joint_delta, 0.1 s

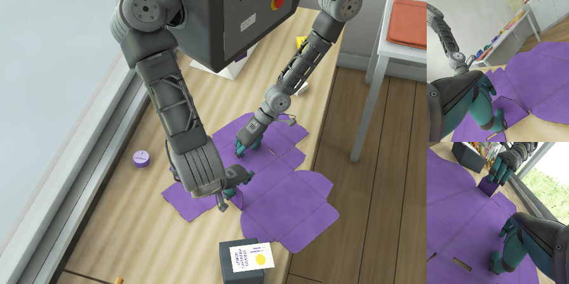R joints -25 33 -63 81 14 1 -35, -9 -71 0, 10 8 -99, 12 99 9, 21, tips 17 22 106, 17 72 108, 6 44 74, -10 40 66. L joints -56 17 -22 87 -101 36 37, -106 79 48, 6 -22 -97, 12 97 -21, 22, tips 17 -21 107, 17 -72 107, 6 -44 74, -10 -40 66. Torso joints 649. Base. Camera -701 791 1455, 44 -44 -78, -73 -68 -2

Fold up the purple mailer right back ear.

R513496485479504520505502t501498504i500500500m500500500r500500500 L532463478445510495471499t499499500i499500500m500500500r500500500 B500500500
